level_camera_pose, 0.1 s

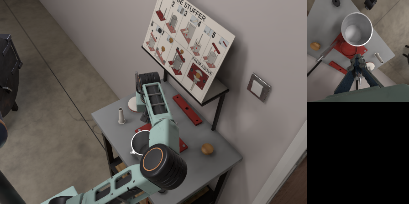R -8 1013 767, -1 98 19, -100 0 -6, 0. Base. Camera 1224, 1 76 65, 100 -1 0
R498753442499598519400500494000 B500500500

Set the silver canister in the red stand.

R491751438506599514402508482024
